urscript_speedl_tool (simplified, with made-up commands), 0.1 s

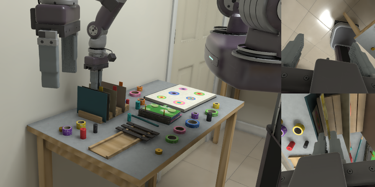R -157 376 1175, -1 100 -3, 52 3 85, 11. L -138 154 547, 0 100 0, 8 0 100, 94. Base. Camera 515, 2 32 95, 100 -6 0

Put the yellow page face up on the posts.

right: speedl(in_tool([0.004, 0.000, 0.066, 0.00, 0.00, 0.00]), a=5)
right: rq_move(225)
left: speedl(in_tool([0.000, 0.000, 0.000, 0.00, 0.00, 0.00]), a=5)
left: rq_move(0)
set_base([0.000, 0.000, 0.00])
